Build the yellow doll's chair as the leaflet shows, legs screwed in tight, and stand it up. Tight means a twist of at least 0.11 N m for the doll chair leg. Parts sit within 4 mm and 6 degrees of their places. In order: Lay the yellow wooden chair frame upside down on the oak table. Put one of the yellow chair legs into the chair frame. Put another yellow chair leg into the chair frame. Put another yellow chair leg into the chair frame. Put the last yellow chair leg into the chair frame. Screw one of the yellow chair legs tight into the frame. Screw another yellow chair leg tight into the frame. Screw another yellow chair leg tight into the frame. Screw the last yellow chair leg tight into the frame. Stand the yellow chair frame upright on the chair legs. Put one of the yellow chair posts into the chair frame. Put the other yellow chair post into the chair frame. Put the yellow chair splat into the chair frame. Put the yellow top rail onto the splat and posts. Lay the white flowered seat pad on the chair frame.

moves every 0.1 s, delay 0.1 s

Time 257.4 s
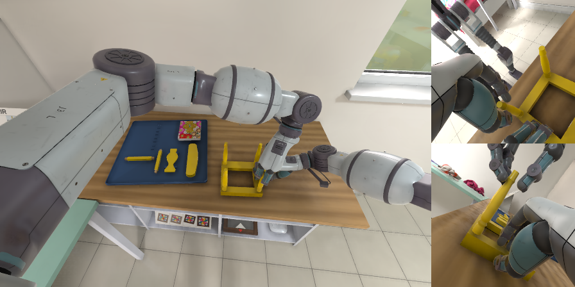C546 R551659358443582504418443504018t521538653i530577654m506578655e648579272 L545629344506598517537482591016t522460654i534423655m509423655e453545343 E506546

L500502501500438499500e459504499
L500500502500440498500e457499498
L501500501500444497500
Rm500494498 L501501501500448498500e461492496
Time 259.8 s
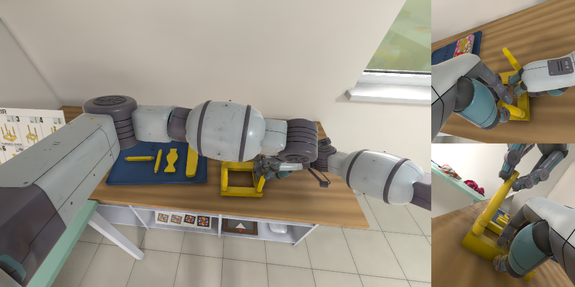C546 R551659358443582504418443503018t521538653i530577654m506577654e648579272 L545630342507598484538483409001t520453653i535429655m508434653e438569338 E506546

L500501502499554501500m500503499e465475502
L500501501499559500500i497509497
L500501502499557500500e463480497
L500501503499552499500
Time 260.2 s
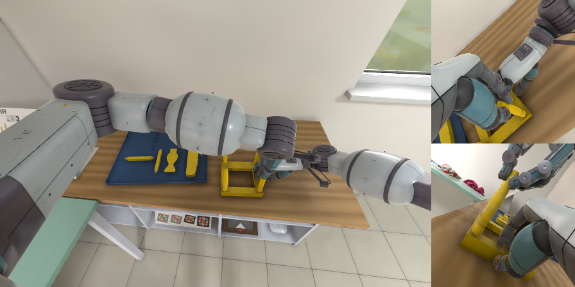C546 R551659359443582504418443504018t521538653i530577654m506577654e648579272 L545629342493598484466483408000t520452652i534429655m508435652e427559339 E506546

L499501503499549499500e475484497
L499501503499546499500
Rm500495499 L499502502499544500500e490486499
L499502500498543500500e500470502
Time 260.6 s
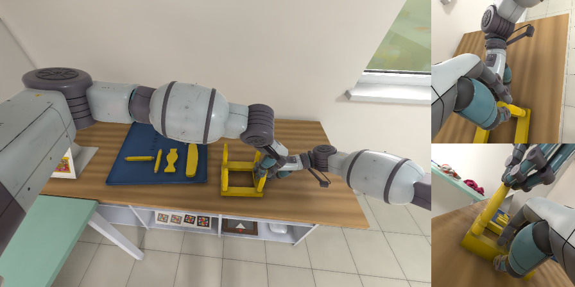C546 R551659359443582504418443504018t521538653i530577654m506577655e648578272 L544629343485599492415483451000t521452652i534428655m508435652e418552338 E506546

L499502500498541500500e508457505
L498503500499538500500e510472504
L498503499499537500500
L499502499498538501500i498512496m500501500e513506503
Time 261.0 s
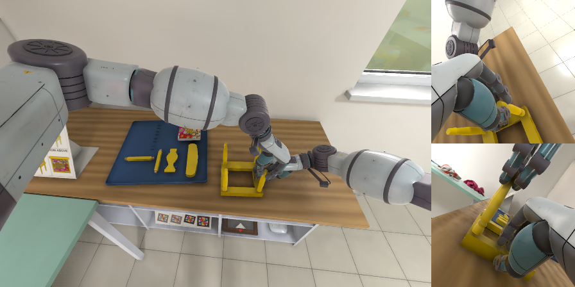C546 R551659359443582504418443504018t521538653i530577654m506578655e648579272 L544629343483599502402483505000t521452652i534428655m508435653e419539340 E506546

Rm500494499 L500502500498539501500e518508504
L501501500499540501500
L501501500499543501500e524515503
L500501500499548501500i498509497m500503499
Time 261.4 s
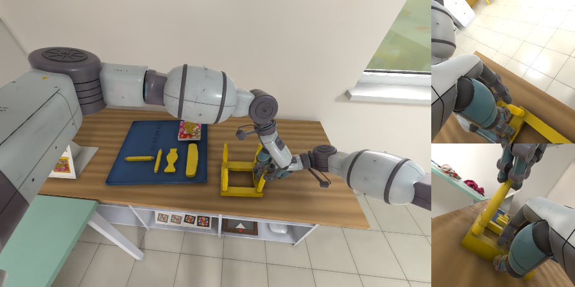C546 R551659358443582504418443504018t521538653i530577654m506578655e648578272 L545629343486599510419483557000t521452652i535429655m508435653e425543341 E506546

L500501500499552501500e535509504
L500501499500556501500
Rm500495499 L500500499500560502500e543498503
L499500500500561502500
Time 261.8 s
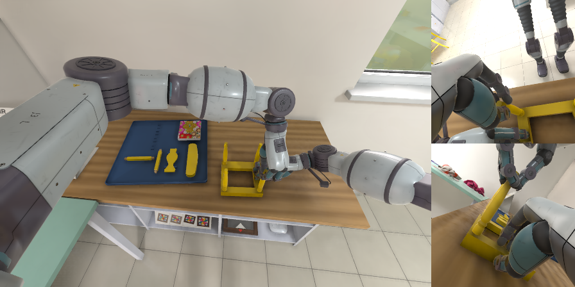C546 R551659358443582504418443504018t521538653i530577654m506578655e648578272 L545629343498598517481483597000t522451652i535429655m508436652e438548342 E506546

L499499500500561502500e540490500
L499499500500561502500e535486500
L499500501501561502500
L499500502501561502500e522482499
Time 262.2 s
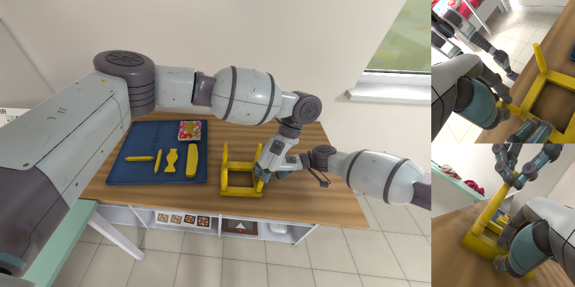C546 R551659358443582504418443503018t521538653i530577654m506578655e648578272 L545629343513598513563482575000t522451652i535429655m508436653e453545342 E506546

L499499502501554502500t501487496
L499499502501531501500t501494498i498505498m501497500
Rm500493498 Lt500504500i499499499m501491501
Lt500509501i500496500m501488502
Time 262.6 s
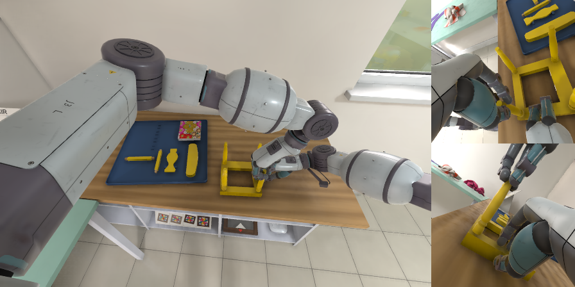C546 R551659359443582504418443504019t521538653i530577654m505578655e648579273 L545630343517598504595482525000t522451652i535428655m508435652e459540343 E506546

Lt499510501i499496499m501488502
L500500502t499507501i499498500m501489503
Rm501492497 Li498499500m501490503
L500501502500492500500i499500500
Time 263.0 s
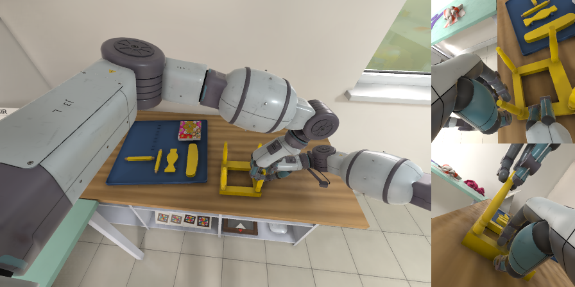C546 R551660359443582504418443503019t521538653i530577654m505579655e648579273 L545629343517598505595482525017t521460653i534423655m509424654e459540342 E506546

L498502501500471500500t500499500e494508501
Rm501491497 L497502500500451500500t500499500i500501500m500503499
L498502499500441500500m500504499e480515501
L500501500500439499500
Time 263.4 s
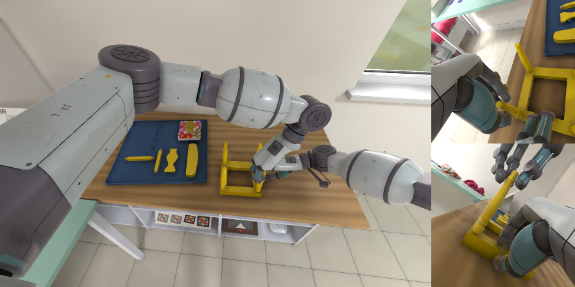C546 R551659358443582504418443504019t521538653i530577654m506579655e648579272 L544629343512598513573482567018t521460653i533423655m509421655e456543342 E506546

L501500500500439499500e469510500
Rm500490497 L501501500499439498500m500501500e463508499
L501500501500438498500
L500502501500439498500e457502497
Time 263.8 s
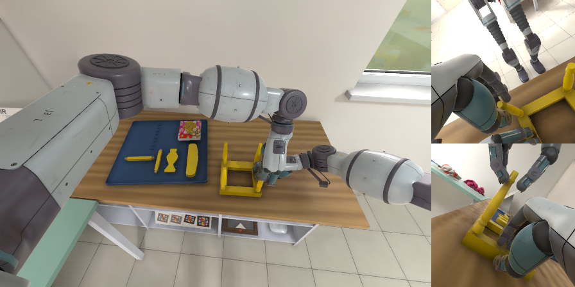C546 R551659358443582504418443504019t521538653i530577654m506579655e648579272 L544629344498598518494481598016t521460653i533424655m509423655e445547342 E506546

Rm501489497 L501502500499443498500
L501500501499447498500e463491496
L500501500500453498500
L499500500501458498500
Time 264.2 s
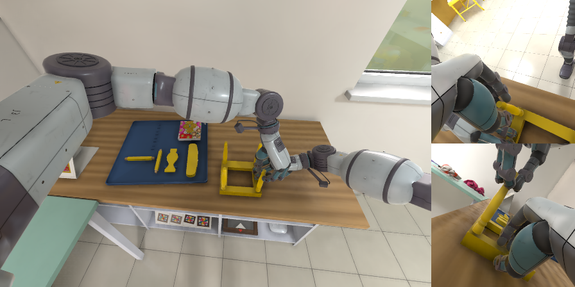C546 R551659358443582504418443504019t521538653i530577654m506578655e648579272 L544630344485598511425481564016t521460653i533424655m509424655e430546341 E506546

L499501499500460498500e478483497
Rm500489497 L499501500500461498500
L500500501501462498500
L501500501501464499500e488501497
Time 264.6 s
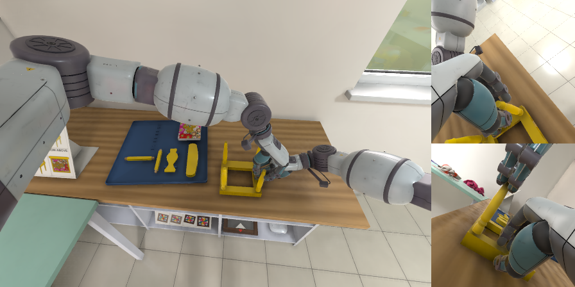C546 R551659358443582504418443504019t521538653i530577654m506578655e648579272 L543630343482598502403482513016t521460653i533424655m509424655e421538340 E506546

L502500501501463499500e485530495
Rm501489496 L501501502501460499500e484556492
L500500503501457499500e490560491
L501500502501455499500t500497500i500504500m500504500
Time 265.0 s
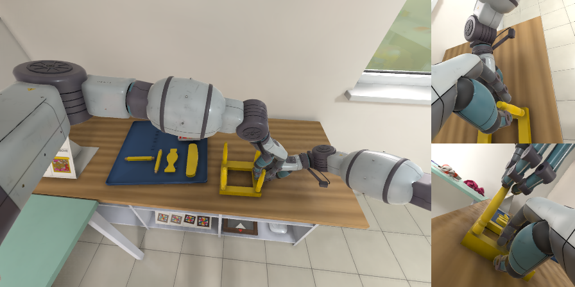C546 R551659359443582504418443503018t521538653i530577654m506578655e648579272 L543630343484598492410482459016t521460653i533423655m509424655e416548338 E506546

Rm500489496 L502499500502453499500t500495500i500501500m500506500
L503499498502451500500
L502500498501447500500t500496500m500506499e531518503
L501501500501443501500t500496500m500501500
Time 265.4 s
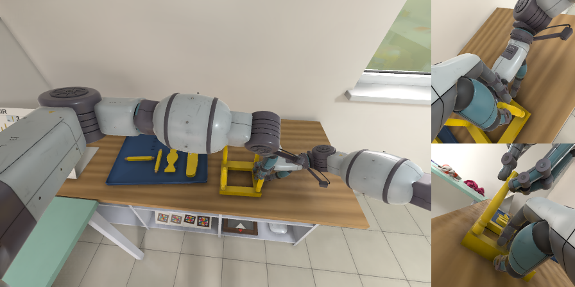C546 R551659359443582504418443503018t521538653i530577654m505577655e648579273 L543629342493598483457482411009t521456653i533425655m509428655e419562337 E506546

L501501500501441501500t501498499i500503499m499503499e544522502
L502501499501443501500t502492497i500506498m499504498
L502500500501462502500t502486495i499508497m499507496e532511501
L502501500501488502500t502485495i499507498m500507496e515494503
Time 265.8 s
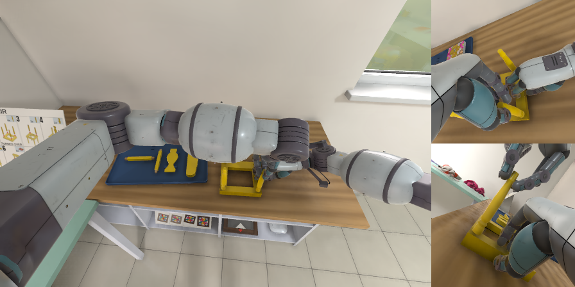C546 R551659358443582504418443503018t521538653i530577654m505577655e648579272 L544630342508598483535481408004t521454652i534427654m509431654e434572337 E506546

L502500502501520502500m500505498
Rm501490496 L501500502500544501500m500503499e472474504
L500500501500556501500i498507498
L500501501499559500500e461476499
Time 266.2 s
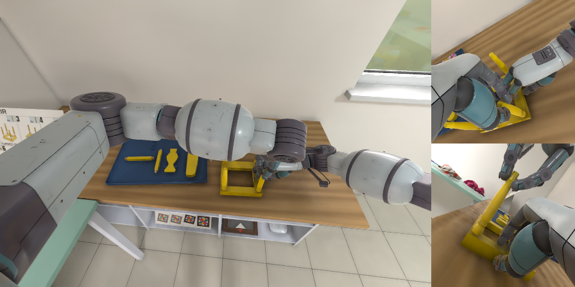C546 R551659358443582504418443503018t521538653i530577654m505577654e648579272 L544629342500599483501483401001t521453652i534427654m509434653e432566338 E506546

L500501502499556500500
Rm501491497 L499501503499551499500i499509497e470483496
L499501503498547499500
L499502502498545499500
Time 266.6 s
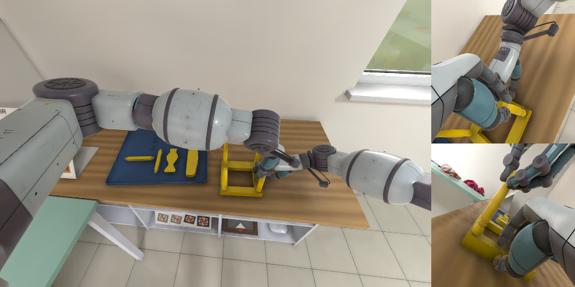C546 R551659359443582504418443504018t521538653i530577654m506577654e648579272 L544629342487598489431483429001t521452652i534427654m509435652e419557338 E506546

Rm501491497 L499502501498544499500e490487499
L499502499499542500500e499473503
L499502499499540500500e507467505
L499502499498539500500
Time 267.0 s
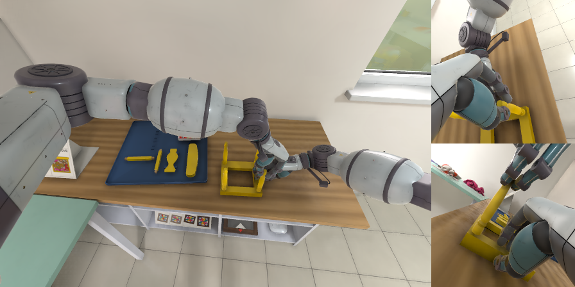C546 R551659359443582504418443504018t521538653i530577654m507577654e648579272 L543629343483598498403483482000t521451652i535426654m509435652e416550338 E506546

Rm500492498 L499502499498539500500e510498503
L499502500498540501500
L501501500499541501500t502488496i498508498m500503499
Rm500492498 L502501500499542501500
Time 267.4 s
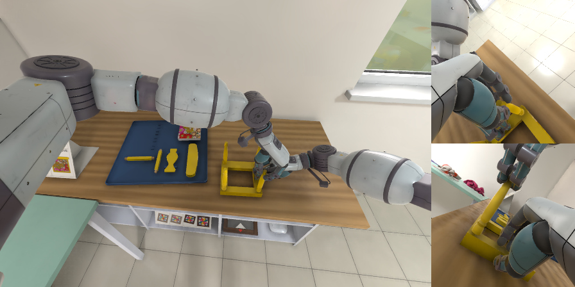C546 R551659358443582504418443504018t521538653i530577654m506577654e648579272 L543629343484598507409483537000t521450652i535427654m508435652e420546339 E506546

L501501499499545501500e528510504
L500501499499549501500
Rm500492498 L500500499499554501500e539503504
L500500499499558502500
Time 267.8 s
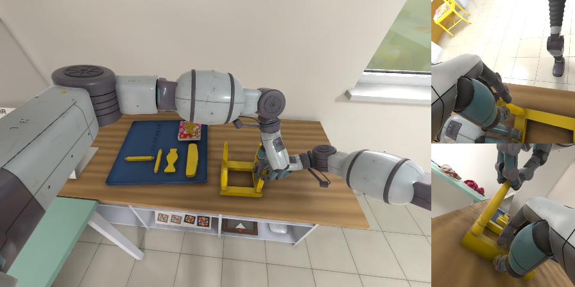C546 R551659358443582504418443504018t521538653i530577654m506577654e648579272 L544630344493599515452483586000t521450652i534427655m508436652e430552341 E506546

L499500499500561502500e544494504
Rm499492498 L499500499500561502500i498509497m500504499
L499499500500561502500e536486501
L498499501500561502500
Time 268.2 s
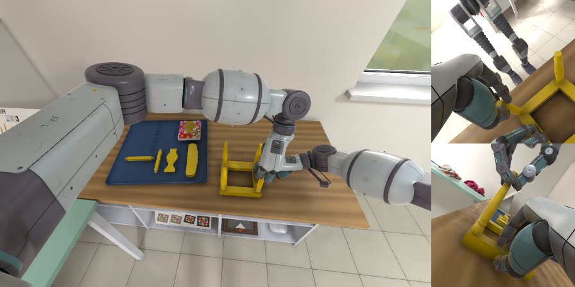C546 R551659358443582504418443503018t521538653i530577654m506578655e648578272 L544629343508598516535483592000t521451652i534427655m508436652e446551342 E506546

L498500502501561502500e525480500
L499500502501560501500t501486495i498509497
Rm501492498 L499499503501543501500t501490497i498507498m500501499
Lt500499499i499502499m500494501
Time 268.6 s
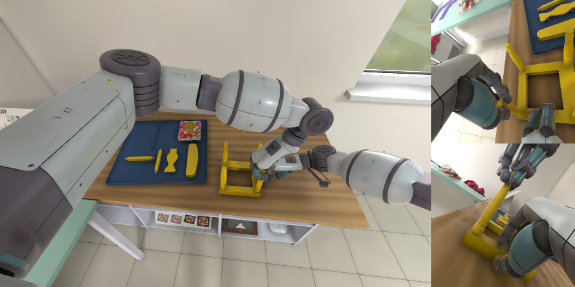C546 R551659358443582504418443503018t521538653i530577654m505578655e648579273 L544630343517598505593482533000t522451652i534427655m508437653e456545343 E506546

L500500503501503501500t500507501i499498500m501489502
Rm501491497 L500500502t500509501i499497500m501488502
Rm501491497 Lt500509501m501487502
Lm501488502
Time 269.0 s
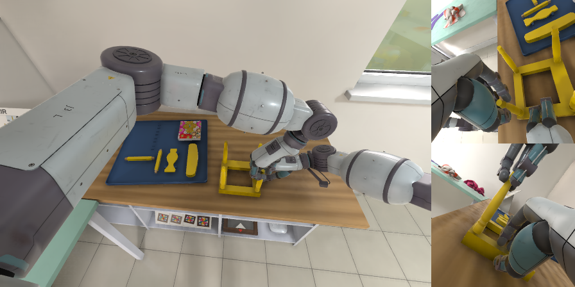C546 R551659359443582504418443503018t521538653i530577654m505578655e648579272 L545630343517598504595483525011t522458653i534423655m508430653e457543342 E506546

Lt500502500i499501499m501491502
Rm501491497 Lm500498501
L501501500500494500500i501500500m500503500e500499500
Rm501491497 L499501500500474500500i501500500
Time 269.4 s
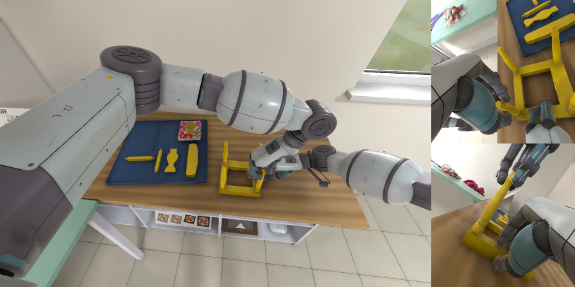C546 R551659358443582504418443504018t521538653i530577654m506577655e648579272 L544630343517598505595483526019t522461653i533424654m509420655e457543342 E506546

L498501500500453500500m500503499e488513500
L498502500500442499500
L500501501500439499500t500499500e475515500
L500501500500439499500
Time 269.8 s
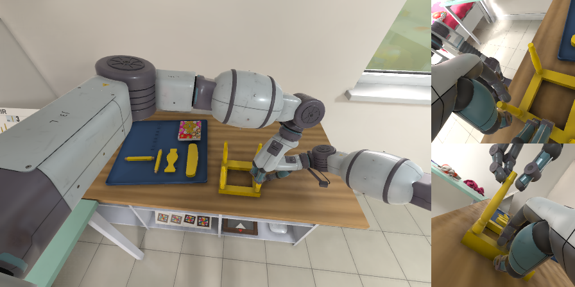C546 R551659359443582504418443504018t521538653i530577654m506578655e648579272 L544630343510598515558482580017t522461653i534424654m509423654e453548342 E506546

L501500501500439499500e464509499
L501501500499438499500e460506498
L501501501499439498500
L500501501500443498500e457501495
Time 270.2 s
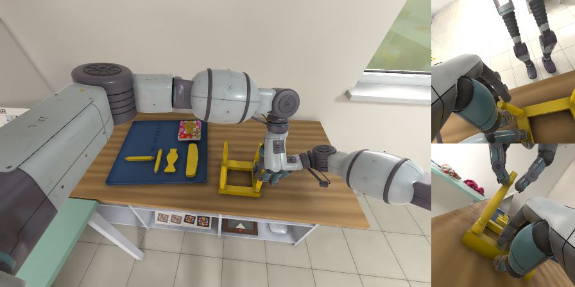C546 R551659358443582504418443504018t521538653i530577654m506578655e648579272 L543629343494598518474481595016t522460653i534424654m509423654e440551342 E506546

L500501501500447498500
L500500501500452498500e466490495
L499502499500456498500
L498501500501458498500
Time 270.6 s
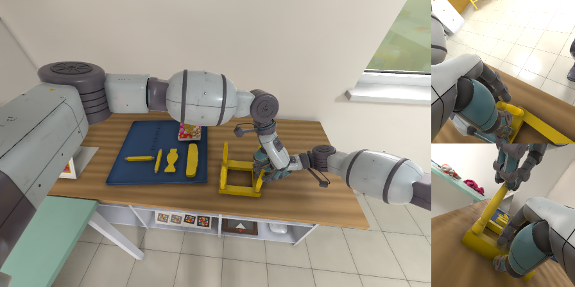C546 R551659359443582504418443504018t521538653i530577654m506578655e648579272 L543630343484598509417481553016t522460653i534424654m509423654e426550340 E506546

L499501500501460498500e479487497
L500500501500461498500e484495497
Rm500490496 L501500501500462498500e484521494
L501501501501460499500e484549489
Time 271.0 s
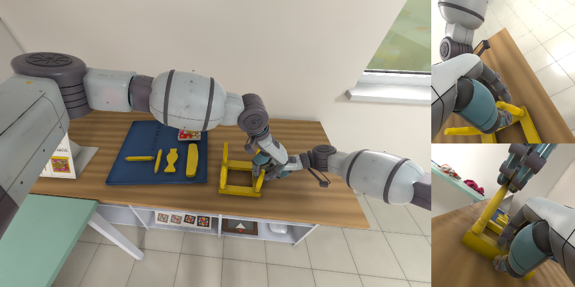C546 R551659358443582504418443504018t521538653i530577654m506578655e648579272 L542629343482598499402482499016t522460653i534424654m509423654e417545339 E506546

L500501502501456499500e490564486
Rm500490497 L500500503502453499500i500501500m500501500e499550489
L501500502502452500500t500496500i500504500m500504500
L503499500502451500500i499500500m500504500
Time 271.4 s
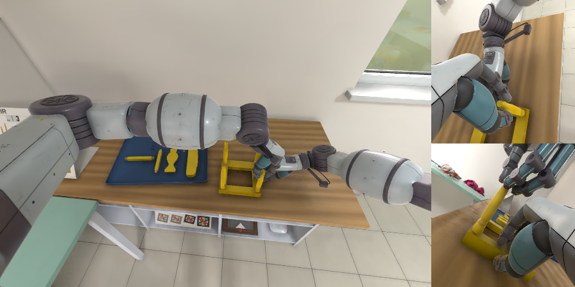C546 R551659358443582504418443504018t521538653i530577654m505577654e648579272 L542630343487598489422483440015t522460653i534424654m509424654e414566334 E506546

L502500498501449500500t500496500i500499500m500505500e526518502
Rm501490497 L501501499501446501500t500496500m500505500
L500501500501443501500m499500500e541522501
L501501500501440501500t500500499m500501499
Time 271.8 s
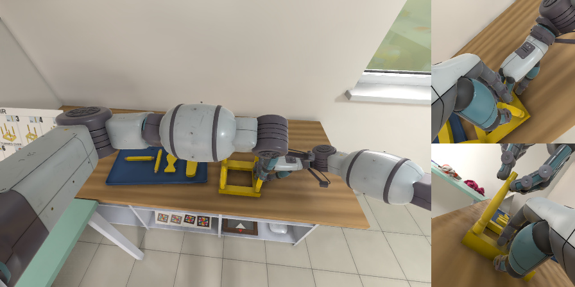C546 R551659358443582504418443503018t521538653i530577654m505577654e648579272 L543629342498598482484482403009t521456653i534424655m509428655e423574334 E506546

Rm501490497 L501501500501449502500t501494498i499504499m500504498e542522497
L501501500501472502500t501488496i499506498m500507497e526506501
L501500501501501502500t502485496i499507498m499509497e504488505
L501501501501530502500t502486495m499507497e481476506
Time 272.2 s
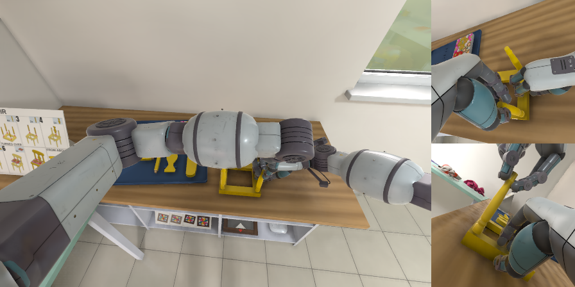C546 R551659358443582504418443503018t521538653i530577654m506577654e648578272 L543630342508598484539482410005t521453652i533427654m509429654e436582333 E506546

L501501502500550501500i499506498
L500500502499558500500e459473502
L500500502499558500500t500487496i499507498m500503499
Rm501492497 L500501503499555499500e465480498
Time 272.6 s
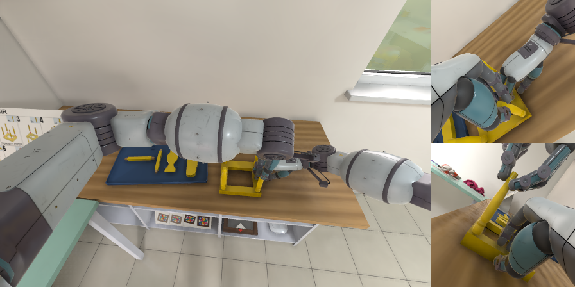C546 R551659359443582504418443504018t521538653i530577654m506576654e648579273 L543630342494598483472482406002t522452652i534427654m508433652e426572336 E506546

L499501504499551499500
Rm501492498 L499501503499548499500
L499502502498547499500e486484500
Rm500492498 L499502501498546499500e495466506
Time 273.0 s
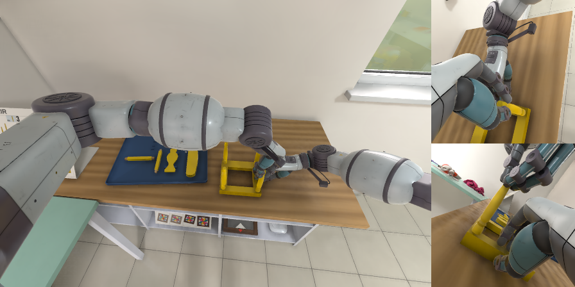C546 R551659359443582504418443504018t521538653i530577654m506577654e648579273 L543630343484598492416482449001t522452652i534427654m509433653e415565335 E506546

L499502500499543500500e504450510
Rm500493498 L499502500499540500500i498509497e509459508
L499502500498538500500
L499502500498539500500
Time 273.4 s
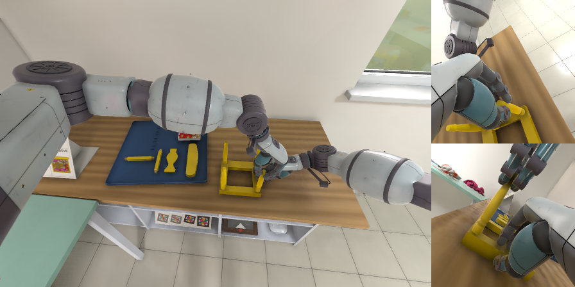C546 R551659359443582504418443504018t521538653i530577654m506577654e648579272 L542629343483598502402482506001t522451652i534426654m508433653e416548338 E506546

L500502500498540500500e518510503
L501501500499541501500t501488496i498507498m500505498
L501501500499545501500
L501501499499549501500e533508505
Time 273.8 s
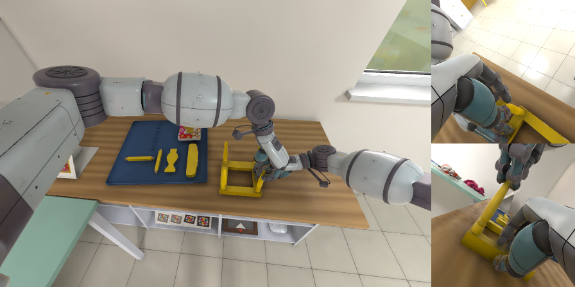C546 R551659358443582504418443504018t521538653i530577654m506577654e648579272 L543630344487599511421483559000t522450652i534427654m508434652e422551339 E506546

L500501499499552502500
L500500499500556502500e542498505
L499500499500560502500
L499500499500562502500e542491504
